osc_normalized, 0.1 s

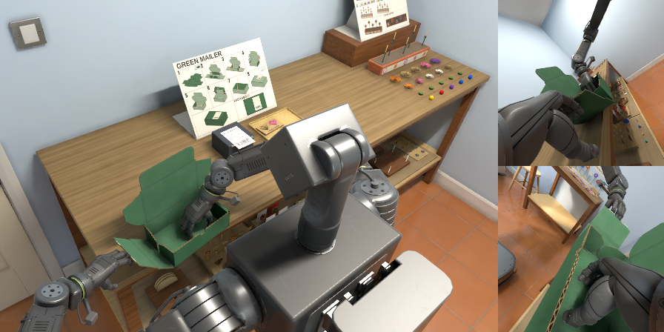R 470 -22 816, 0 -4 -100, 1 100 -4, 52, tips 13 7 105, 17 71 105, 3 71 105, -10 72 102, -23 75 92. L 430 241 866, 18 -46 -87, -31 81 -49, 53, tips 12 -6 105, 18 -72 105, 3 -72 105, -11 -73 102, -23 -75 92. Base. Camera -186 364 1770, 56 -48 -67, -62 -79 5

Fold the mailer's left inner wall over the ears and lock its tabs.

[0.002, -0.002, -0.001, 0.000, 0.000, 0.000, -0.39, 0.000, 0.000, 0.000, 0.003, 0.006, 0.005, 0.003, 0.006, 0.006, 0.000, 0.000, 0.000, 0.000, 0.000, 0.000, 0.023, -0.092, 0.014, -0.032, -0.003, -0.018, -0.33, 0.000, 0.000, 0.000, 0.000, 0.000, 0.000, 0.000, 0.000, 0.000, 0.000, 0.000, 0.000, 0.000, 0.000, 0.000, 0.000, 0.000, 0.000]
